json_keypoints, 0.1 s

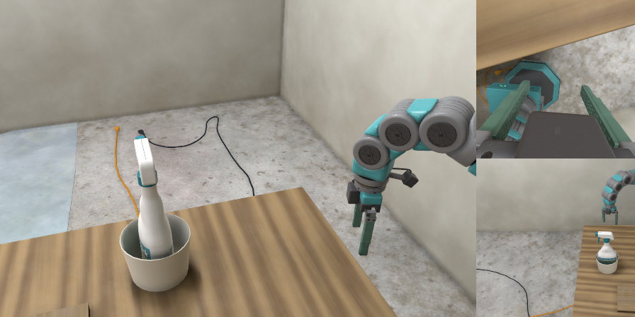R 353 -168 807, 0 0 -100, 0 -100 0, 80. Camera 570 597 1483, 6 -84 -53, -100 -7 0
{"arm": {"points": [353.1, -167.6, 926.5, 353.0, -117.7, 806.5, 353.1, -217.7, 806.6]}}

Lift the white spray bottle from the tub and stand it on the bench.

{"arm": {"points": [353.3, -167.3, 940.2, 353.3, -117.4, 820.2, 353.3, -217.4, 820.3]}}
